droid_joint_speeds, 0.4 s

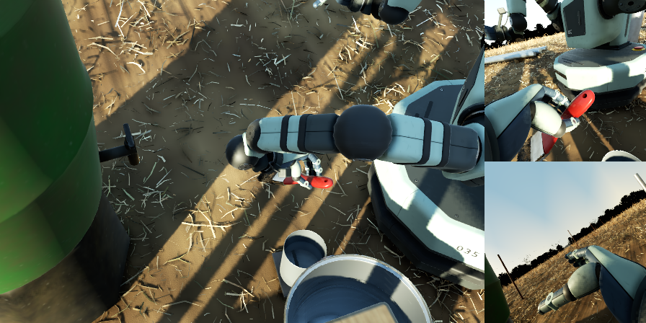R joints 144 -11 16 130 59 86 137, 544 -96 466, 62 78 4, 75 -61 26, 81, tips 13 -10 103, 18 89 104, 3 90 105, -11 90 102. L joints 128 35 15 90 25 -84 -117, 365 273 258, -61 5 -79, 17 98 -7, 21, tips 14 -24 104, 18 -58 105, 3 -58 104, -11 -57 102. Torso joints 18. Camera 246 921 1194, 24 -54 -81, -90 -43 2

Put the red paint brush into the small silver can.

[0.00, 0.00, 0.00, 0.00, 0.00, 0.00, 0.00, 0.00, 0.000, 0.000, 0.000, 0.000, 0.000, 0.000, 0.000, 0.000, 0.000, 0.000, 0.000, 0.000, 0.17, 0.03, -0.26, 0.02, 0.23, -0.38, 0.26, 0.92, 0.000, 0.000, 0.000, 0.000, 0.000, 0.000, 0.000, 0.000, 0.000, 0.000, 0.000, 0.000, 0.000]
